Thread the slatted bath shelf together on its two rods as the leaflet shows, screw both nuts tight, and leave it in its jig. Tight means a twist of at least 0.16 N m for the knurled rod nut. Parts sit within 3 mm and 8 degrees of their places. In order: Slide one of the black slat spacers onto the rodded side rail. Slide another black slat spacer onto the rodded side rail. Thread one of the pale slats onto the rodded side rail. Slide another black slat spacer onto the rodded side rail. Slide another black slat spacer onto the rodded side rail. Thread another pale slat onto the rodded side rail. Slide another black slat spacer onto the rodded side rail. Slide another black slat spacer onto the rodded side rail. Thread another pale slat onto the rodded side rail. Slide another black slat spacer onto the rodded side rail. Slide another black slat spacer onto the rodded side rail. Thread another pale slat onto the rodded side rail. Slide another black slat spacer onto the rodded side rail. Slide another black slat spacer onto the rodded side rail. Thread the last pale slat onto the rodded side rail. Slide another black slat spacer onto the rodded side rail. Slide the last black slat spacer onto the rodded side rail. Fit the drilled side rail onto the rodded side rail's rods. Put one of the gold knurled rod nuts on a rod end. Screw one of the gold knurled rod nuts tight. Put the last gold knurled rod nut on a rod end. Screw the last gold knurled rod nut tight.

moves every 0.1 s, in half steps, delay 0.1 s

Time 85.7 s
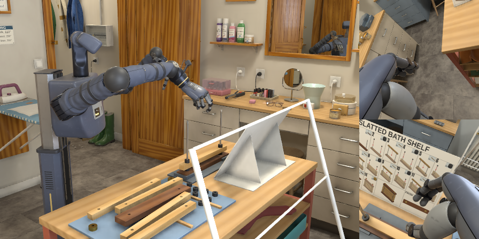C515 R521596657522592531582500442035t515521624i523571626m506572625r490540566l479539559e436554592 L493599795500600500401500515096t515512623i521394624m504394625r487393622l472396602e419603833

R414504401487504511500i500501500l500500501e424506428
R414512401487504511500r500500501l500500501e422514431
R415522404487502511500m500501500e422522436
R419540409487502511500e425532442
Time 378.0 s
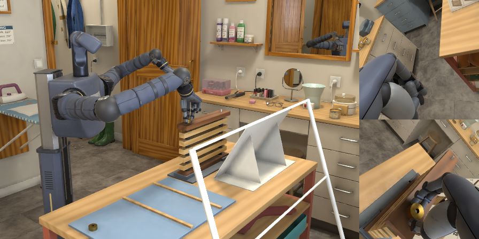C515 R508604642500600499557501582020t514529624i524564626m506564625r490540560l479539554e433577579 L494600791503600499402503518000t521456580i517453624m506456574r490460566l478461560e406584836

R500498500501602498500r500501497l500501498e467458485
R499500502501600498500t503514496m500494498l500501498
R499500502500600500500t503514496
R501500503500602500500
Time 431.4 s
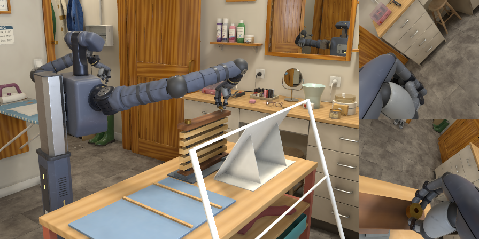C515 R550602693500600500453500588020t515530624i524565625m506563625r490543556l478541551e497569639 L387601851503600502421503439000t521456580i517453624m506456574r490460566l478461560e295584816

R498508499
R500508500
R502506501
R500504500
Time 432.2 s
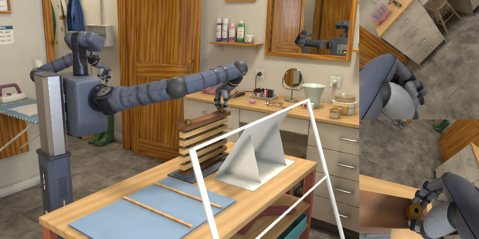C515 R550603693500600500458500591020t515529624i524565625m506563625r490543556l478541551e496570637 L386600851503600502421503439000t521456580i517453624m506456574r490460566l478461560e295584816

R501500498500566500500t501515496i499492498m500494498e468512432
R501502498500584500500
R499502497500596500500t502514496
R498502499502600501500m499494498
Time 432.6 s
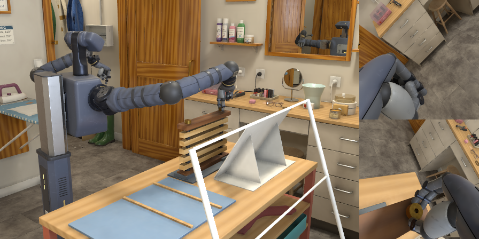C515 R550603693500600499514501599020t514529624i524565625m507564625r490543556l478541551e489574623 L386600851503600502421503439000t521456580i517453624m506456574r490460566l478461560e295584815

R498502499502600501500
R498502499500598500500i498493498e479510472
R498502499500598500500t503513497m500494498
R497500501500600500500
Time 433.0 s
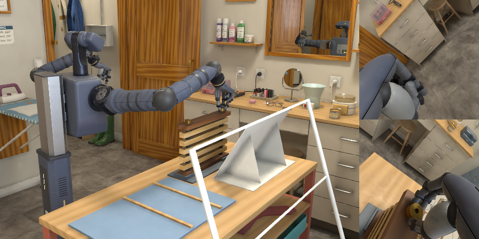C515 R550604692500600500576500565020t514529624i524565625m506563625r490543556l478541551e485577616 L386600851503600502421503439000t521456580i517453624m506456574r490460566l478461560e295584816

R499502502500604500500e514488520
R499502502500610500500
R499502502499616502500
R498502503499618502500
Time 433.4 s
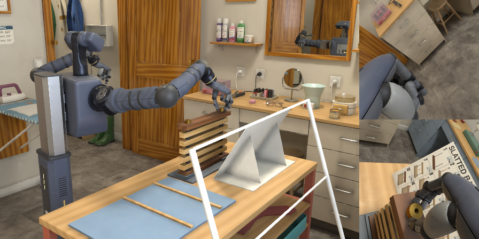C515 R549604692500600501600500492020t515529624i523565625m506563625r490543556l478541551e489572623 L386600851503600502421503439000t521456580i517453624m506456574r490460566l478461560e295584816

R498502503499616502500e534440589
R498502503499608502500
R499502502499598502500t502510497i499494498m500496498e525458589
R499502502498578503500t501503499i500498499m500499499
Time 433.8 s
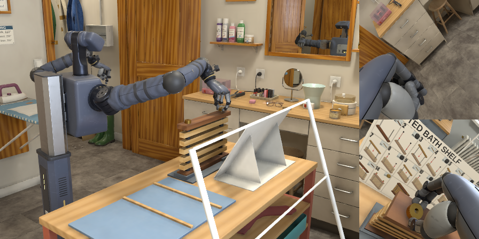C515 R549604693501600501559500420021t514529624i523565625m506564625r490543556l478541551e495562640 L386600851503600502421503439000t521456580i517453624m506456574r490460566l478461560e295584815

R499502502498556503500t500499500i500501500m500501500
R499502502499530502500t500498500i500502500m500502500
Rt500497500i500503500m500503500
Rt500496500i500504500m500504500
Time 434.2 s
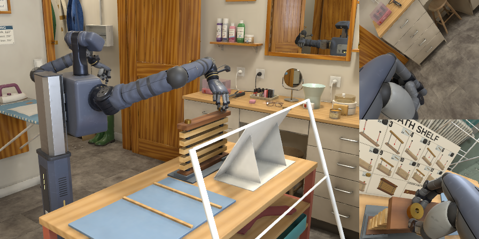C515 R549604693501600500543500410025t514527624i524567625m506566625r490543556l478541551e497560647 L386600851503600502421503439000t521456580i517453624m506456574r490460566l478461560e294584815

Rt501496500i500505500m500505500r500498504l500499501
Ri500502500r500499503l500498505
Rr500498507l500499504
R500500500500498500500r500499504l501499506
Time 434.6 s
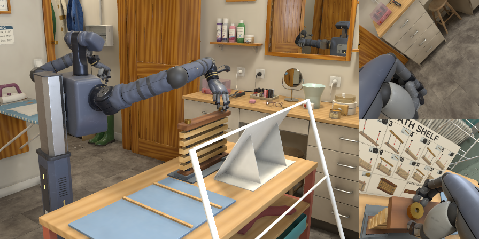C515 R549604693500600500543500410033t515523624i524571625m506571625r490541559l478540554e497560647 L386600851503600502421503439000t521456580i517453624m506456574r490460566l478461560e294584815

R500500500500482500500
R501498498500460500500r500500502l501499504
R499498497500436500500r500500502l500500502
R499500497500416500500r500500502e478522427
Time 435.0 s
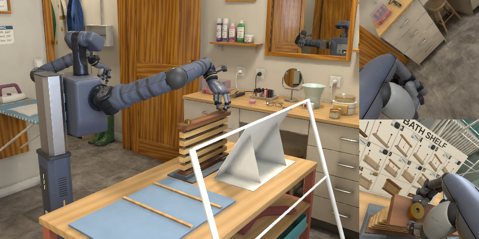C515 R549604693500600500566500425033t515523624i524571625m506571625r490540564l479539559e495562640 L386600851503600502421503439000t521456580i517453624m506456574r490460566l478461560e294584815

R500500496500398500500r500500502l500500501
R501500498500388500500r500500502
R501500498500384500500e465554417
R501500498500384500500
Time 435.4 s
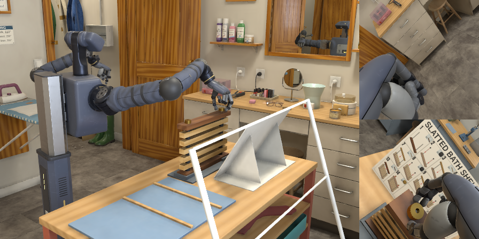C515 R549604693499600499600501494033t515523624i524571625m506571625r490540566l479539560e489571623 L386600851503600502421503439000t521456580i517453624m506456574r490460566l478461560e295584816

R501498498503390499500
R503500499503396499500
R503500499500398500500
R502500501500398500500
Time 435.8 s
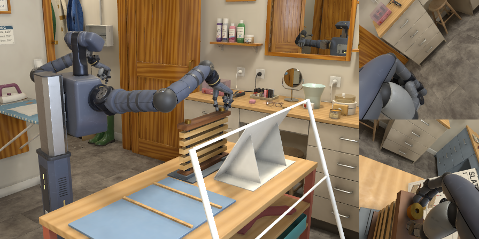C515 R550604692500600499575501566033t515523624i524571625m506571625r490540566l479539560e485579616 L386600851503600502421503439000t521456580i517453624m506456574r490460566l478461560e295584816

R502500501502398501500e512486519
R502500501502398501500
R502498501503400499500t500505500i500496500m501496500
R500502500500402500500i500491500
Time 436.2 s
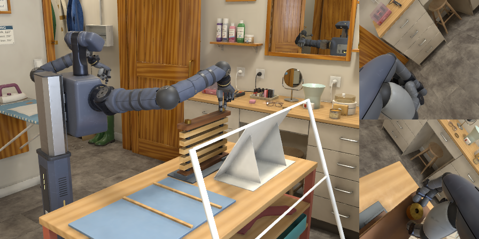C515 R550604693500600500510500599032t515523624i524570625m506570625r490540566l479539560e490575623 L386600851503600502421503439000t521456580i517453624m506456574r490460566l478461560e295584815

R500500500500408500500i500497500m500496500
R499500502500426500500t500504500i500499500m500496500
R499500502500448500500t500504500i500502500m500496500
R500500500500472500500t500499500m500496500
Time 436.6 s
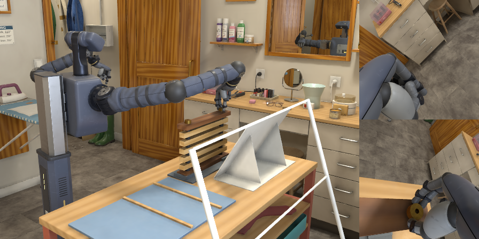C515 R550604693500600500457500590023t515527625i524567625m506565625r490540566l479539560e497572636 L387600851503600502421503439000t521456580i517453624m506456574r490460566l478461560e295584816

R500500500500496500500t500504499i500499500m500499500
R498500499498520499500t500509497i499495499m500497498r500500497l500500498
R499500497498542499500t500509498i499496499m500499499l501500497
R499500497500566500500t500507498m500498499
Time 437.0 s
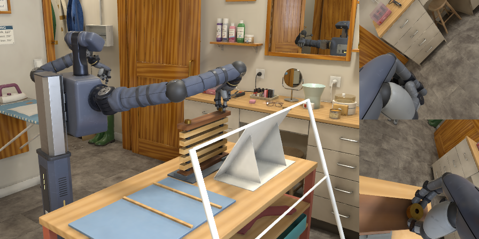C515 R550604693500600499468501595021t514529624i524565625m507565625r490540564l479539558e495573633 L387600851503600502421503439000t521456580i517453624m506456574r490460566l478461560e295584816

R498498499502586501500t501507499i500497500m500497499r500500497l501501497
R498498499500598500500t502508498i500496499m500496498
R499500502500604500500t502511498i499495499m499494498r500500497l500500498
R499500502501604498500t503512497i499494498r500500497l500500498e471516458
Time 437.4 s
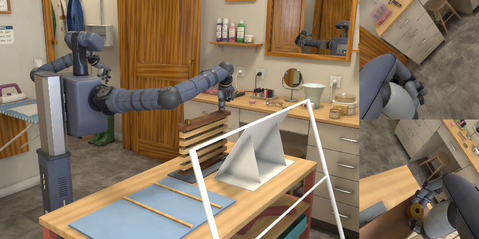C515 R550604692499600499535501594021t514529624i524565625m506565625r491540561l479540555e488578619 L386600851503600502421503439000t521456580i517453624m506456574r490460566l478461560e295584816

R499498502501604498500t503513496m499494498l500500498
R499498502501604498500m500494498r500501497l500501498
R501500503502606501500i499494499l500501498
R501498503502608501500e516468528
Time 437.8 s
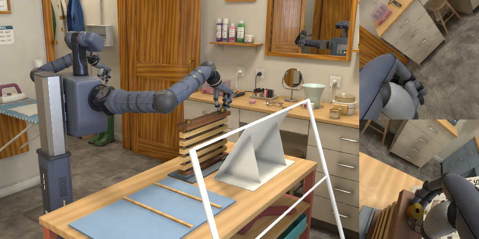C515 R550604692500600500590500544020t514529624i524565625m506564625r491541558l479540553e486579617 L386600851503600502421503439000t521456580i517453624m506456574r490460566l478461560e295584816

R501498503500612500500r499501499l500501499
R501500503497616501500
R501500503499618502500e536438586
R501500503499614502500i499494498r500501499l500501499
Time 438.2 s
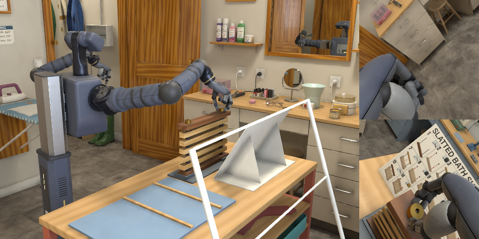C515 R549604693500600501593501463020t514529624i524565625m506564625r490542557l478541552e492569629 L386600851503600502421503439000t521456580i517453624m506456574r490460566l478461560e295584816

R502498501497606501500
R501500503497590501500t502508498i499497499m500497499
R501500503499570502500t500501500i500500501m500499500r500499501l500499501e516480565
R500498500499546502500t500499500i500502500m500501500
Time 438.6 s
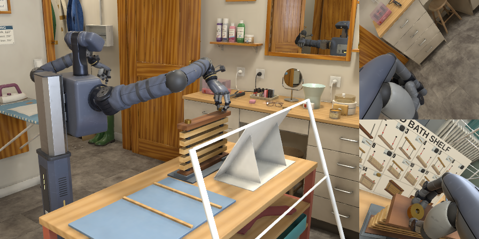C515 R550604693501600501552500414021t513529624i524565625m506565625r490542556l478542551e497562645 L386600851503600502421503439000t521456580i517453624m506456574r490460566l478461560e295584816

R500498500499522502500t501497500i500503500m500502500
Rt501497500i500504500m500504500
Rt501497500i500504500
hold
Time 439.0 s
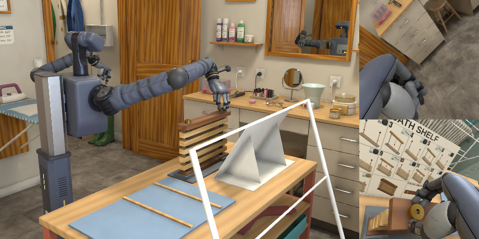C515 R550604693501600500543500410028t514525624i524569626m506568625r490541557l478541552e497562647 L386600851503600502421503439000t521456580i517453624m506456574r490460566l478461560e295584816

Rt501498500m500502500r500499504l500500502
Ri500501500l500500503
R500502500500492500500l500500504
R500500500500474500500r500500505l501498505
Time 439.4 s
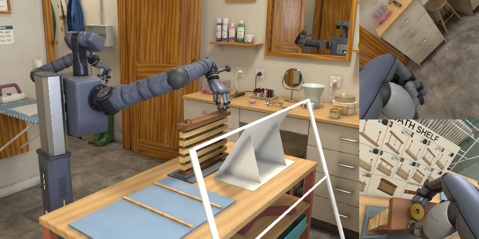C515 R550604693500600500545500411032t515523624i524570625m506570625r490540561l478541555e497562647 L386600851503600502421503439000t521456580i517453624m506456574r490460566l478461560e295584816

R498500499500450500500l501498503
R499500497500426500500l501499503
R499500497500408500500r500500502e476526421
R499498497500394500500
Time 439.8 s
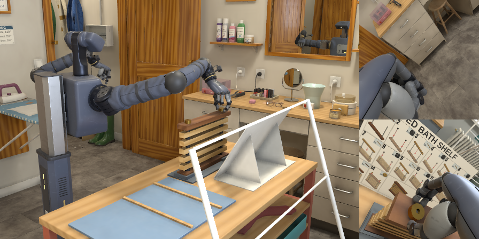C515 R550604693500600500582500443032t515523624i524571625m506570625r490540565l479539559e494566635 L386600851503600502421503439000t521456580i517453624m506456574r490460566l478461560e295584816

R498500499500386500500
R499502497500384500500
R501500498502386501500
R501500498502390501500
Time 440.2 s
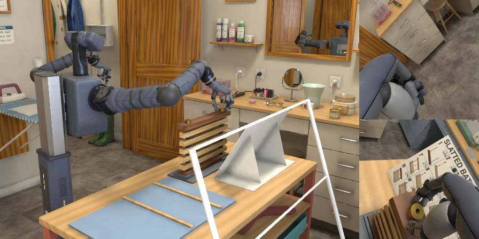C515 R549604693499600499597501523032t515523624i524571625m506570625r490540566l479539559e487576619 L386600851503600502421503439000t521456580i517453624m506456574r490460566l478461560e295584815

R501500498503394499500e483520474
R500500500503396499500
R502498501502398501500
R503500499500398500500
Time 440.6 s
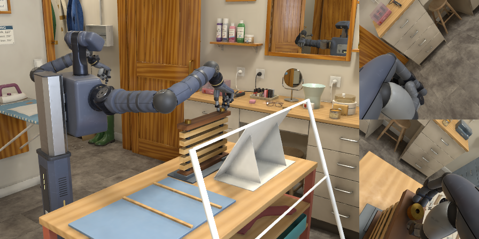C515 R549604693500600499554501584032t515523624i524571625m506570625r490540566l479539559e486579617 L386600851503600502421503439000t521456580i517453624m506456574r490460566l478461560e294584815

R503500499502398501500i500499500m500499500
R502500501502400501500t500504500i500495500m500495500
R501500503500404500500e538470573
R499500502501416498500i500495500m500495500
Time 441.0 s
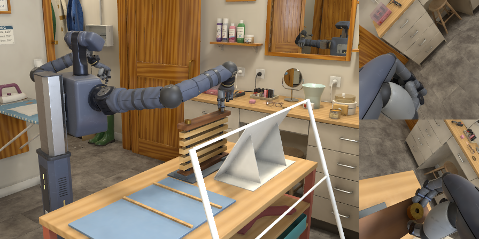C515 R550604693500600500484500599026t515526624i524567625m506567625r490540566l479539559e493574629 L387600851503600502421503439000t521456580i517453624m506456574r490460566l478461560e294584815

R500498500501436498500t500503500i500495500m500495500
R500500500500460500500t501500500i500499500m500499500
Rt501506499i499497499m500498499r500500499l500500499
R499502497500510500500t501511497i499495498m500497498r500500497l500500497
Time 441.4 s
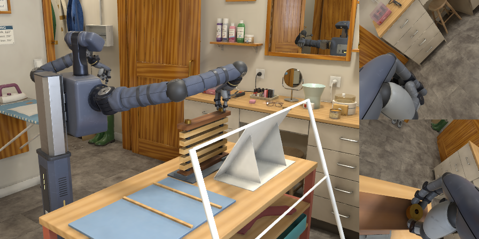C515 R550604693500600500454500589022t516527624i524565625m506564625r490540565l479540559e497572638 L386600851503600502421503439000t521456580i517453624m506456574r490460566l478461560e295584815

R499500497500530500500t500514497i499494498m500495498
R499500497500554500500t501514497i499493498m500494498r500500497l501501497
R500500500500578500500t502513497r500500497l501501498e463512428
R498500499500592500500i499492498l501501498
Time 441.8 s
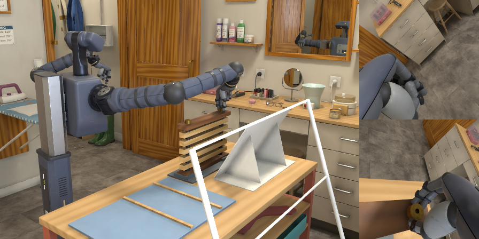C515 R550604693500600500489500599020t514529624i524565625m506564625r490540562l479540555e492574627 L387600851503600502421503439000t521456580i517453624m506456574r490460566l478461560e295584816

R498500499500598500500r500500497l500500498
R500500500500602500500
R500500500500602500500r500501497l500500498
R497500501501602498500
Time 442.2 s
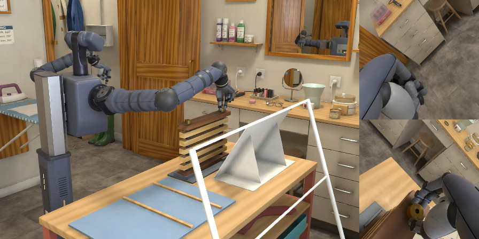C515 R550604693500600499558501581020t514529624i524564625m506564625r490540559l479540553e486579617 L386600851503600502421503439000t521456580i517453624m506456574r490460566l478461560e294584815

R499500502501602498500
R499500502502602501500r499501499l500501498e506478513
R499500502501606503500
R499500502499614502500
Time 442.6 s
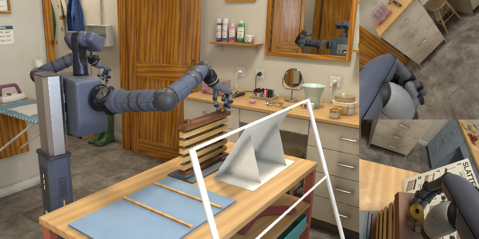C515 R550604693499600501598500520020t514529624i524564625m506564625r490541557l478541551e487576619 L386600851502600502421503439000t521456580i517453624m506456574r490460566l478461560e295584816

R501500503497618501500t503512497r500501499e534440573
R501500503497618501500
R501500503497612501500
R501500503499602502500t503512497i499494498r500501499e527462590
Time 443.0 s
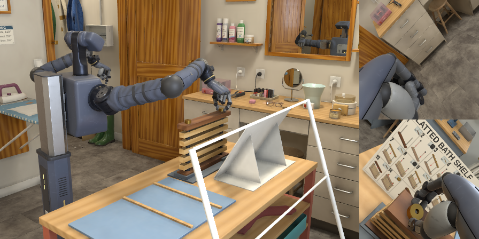C515 R550604693500600501580500440020t514528624i524564625m506564625r490542556l478542551e494565635 L386600851503600502421503439000t521456580i517453624m506456574r490460566l478461560e294584815

R501500503499582502500t501505499i499497499m500498499
R499500502497562501500t500499500i500501500m500501500r500499500
R499500502499538502500t500498500i500502500m500502500r500499501
Rt501497500i500503500m500503500
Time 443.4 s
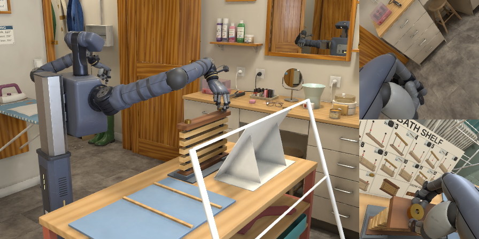C515 R550604693501600500545500410024t513527624i524566625m506566625r490542556l478542551e497562647 L386600851503600502421503439000t521456580i517453624m506456574r490460566l478461560e295584816

Rt501496500i500504500m500503500
Ri500504500m500504500r500499502l500500502
Ri500503500r500497503l500499503
Rt501499500r500499506l501498506
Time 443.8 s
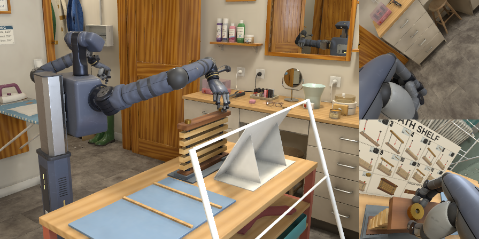C515 R550604693500600500544500410032t514523624i524570625m506570625r490540558l478541552e497562647 L386600851503600502421503439000t521456580i517453624m506456574r490460566l478461560e295584816

Rl500499503
R500500500500488500500r500500503
R500500500500468500500r500500502l500500502
R501500498500442500500r500500502e485506450
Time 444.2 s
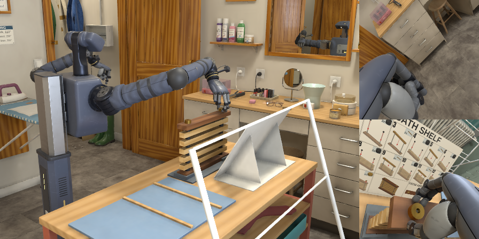C515 R550604693500600500553500415032t515523624i524571625m506571625r490540563l478540556e497562645 L386600851503600502421503439000t521456580i517453624m506456574r490460566l478461560e295584816

R499500497500422500500r500500502
R499500497500404500500r500500502l500500502
R499500497500390500500
R499500497501384498500e464552412
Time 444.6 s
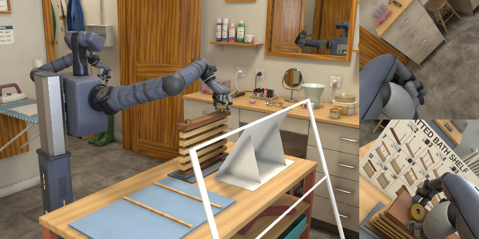C515 R550604693499600499594501467032t515523624i524571625m506571625r490540566l478540559e492568629 L386600851503600502421503439000t521456580i517453624m506456574r490460566l478461560e295584816

R499498497503384499500
R498498499502388501500l501499501
R501500498500394500500
R503500499501398498500
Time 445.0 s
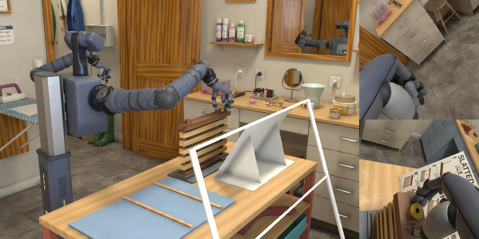C515 R549604693499600499588501547032t515523624i524571625m506571625r490540566l479539560e486578617 L386600851503600502421503439000t521456580i517453624m506456574r490460566l478461560e295584815

R503500499503398499500
R503500499502398501500
R500500500502398501500e520478530
R500500500502398501500t500502500i500498500m500497500
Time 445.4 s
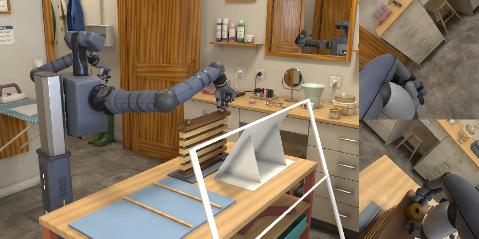C515 R550604692500600499533501594032t515523624i524571625m506571625r490540566l479539560e488577619 L386600851503600502421503439000t521456580i517453624m506456574r490460566l478461560e295584815

R502498501500402500500t500504500i500495500m500495500
R501502503500406500500t500504500m500495500
R501500503500420500500t500504500i500495500m500495500
R500500500500440500500t500504500i500495500m500495500
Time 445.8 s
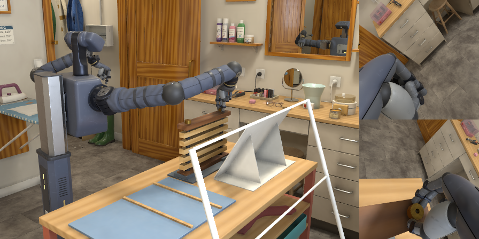C515 R550604693500600500468500595024t515527624i524566625m506565625r490540566l479539560e495573633 L387600851503600502421503439000t521456580i517453624m506456574r490460566l478461560e295584816

R500500500500466500500t499500500i500499500m500499500
Rt500506499i499498499m500498499r500500499l500500499
R499500497500514500500t500510497i499496498m500497498r500500497l500500497e493496484
R499500497500536500500l501500497
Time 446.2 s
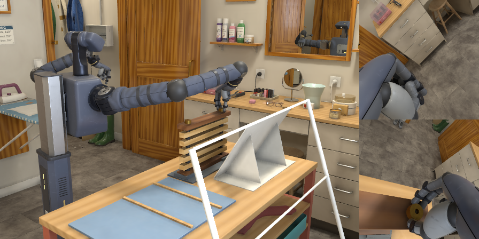C515 R550604693500600500457500590022t515527624i524565625m506564625r490540565l479539559e497572637 L387600851503600502421503439000t521456580i517453624m506456574r490460566l478461560e295584816

R499500497500560500500t501511497i499495499m500495498r500500497
R498500499500580500500t502509498r500500497l501501497
R498498499500594500500t503510498i499494499m500494498
R500498500500600500500t503511498m500493498r500500497
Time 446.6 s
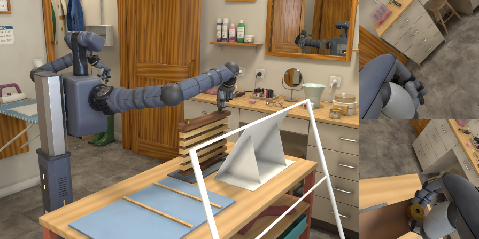C515 R550604693499600499510501599021t514528624i524564625m506564625r490540561l479540555e490576623 L386600851503600502421503439000t521456580i517453624m506456574r490460566l478461560e295584815

R500500500501602498500t503513497i499493498r500500497l500500498
R498500499501602498500t503514496l500500498e475508467
R497500501501602498500r500501498l500500498
R499500502500602500500m499493497l500501498
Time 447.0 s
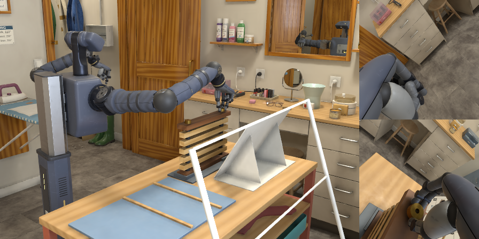C515 R550604693500600500575500566020t514529624i524564625m506564625r491540558l479540553e485578616 L386600851502600502421503439000t521456580i517453624m506456574r490460566l478461560e295584816

R499500502500602500500
R499500502500608500500r499501499
R501500503499614502500e530446559
R501500503499618502500
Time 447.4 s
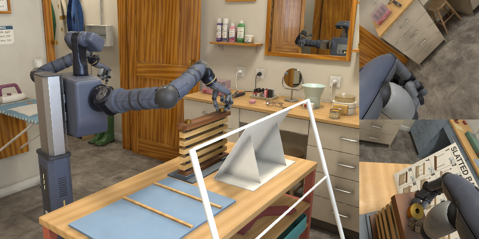C515 R550604693500600501600500494020t514529624i524564625m506564625r490541557l479541551e489572622 L386600851503600502421503439000t521456580i517453624m506456574r490460566l478461560e295584816

R501498503497618501500i499493498r500501499l500501499
R501500503497610501500e531450594
R501500503497598501500t503511497i499494498m500495498l500501500
R500498500499578502500t502504499i499498499m500498499l500500501
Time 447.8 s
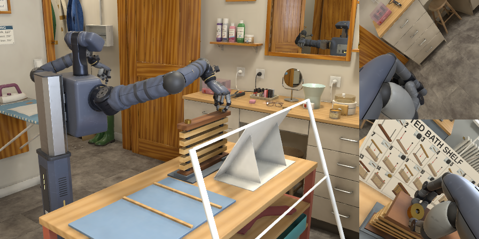C515 R550604693501600501566500425020t514528624i524564625m506564625r490542556l478542551e495562640 L386600851503600502421503439000t521456580i517453624m506456574r490460566l478461560e295584816

R502500501499558502500t500499500i500501500m500501500r500499501l500499501
R500500500499532502500t501498500i500502500m500502500
R499498502499512502500t501497500i500504500m500503500
Rt501496500i500505500m500504500
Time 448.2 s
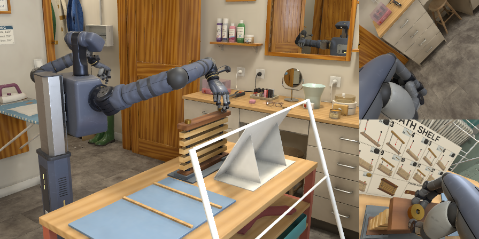C515 R550604693500600500543500410025t514526624i524566625m506566625r490541557l478541552e497561647 L387600851503600502421503439000t521456580i517453624m506456574r490460566l478461560e295584816

Rt500497500
Rm500503500r500500501l501500501
Ri500501500r500500503l500500503
R500502500500498500500r500499503l500499503
R498500499500484500500t501500500i500501500m501501500r500501505
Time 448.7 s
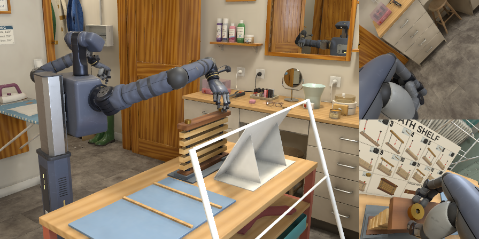C515 R550604693500600500543500410032t514523624i524570625m506570625r490541559l478541554e497561647 L386600851503600502421503439000t521456580i517453624m506456574r490460566l478461560e295584816

R499500497500464500500r500500505l501498503e490498469
R499498497500438500500r500500504l501499503
R499500497500416500500r500499503l501499503
R499500497500400500500
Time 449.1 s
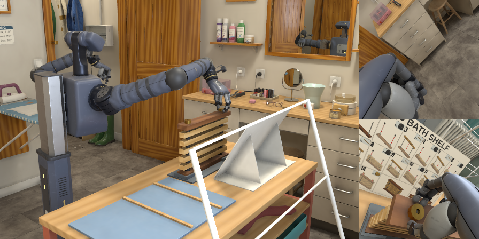C515 R550604693500600500571500429032t515523624i524571625m507571625r490540564l479539557e494563637 L386600851503600502421503439000t521456580i517453624m506456574r490460566l478461560e295584815

R500500500500390500500l500500502e468546412
R500498500501384498500
R498500499503384499500
R499500497502390501500
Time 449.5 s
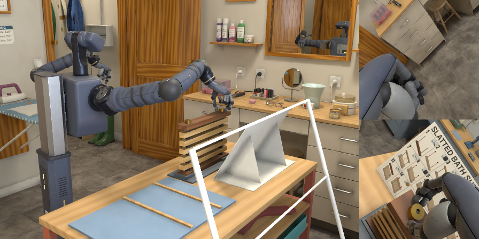C515 R549604693500600499600500503032t515523624i524571625m507571625r490540566l479539559e488574620 L386600851503600502421503439000t521456580i517453624m506456574r490460566l478461560e295584816

R501500498500394500500
R503500499501398498500e488516481
R503500499502398501500
R501498498502398501500
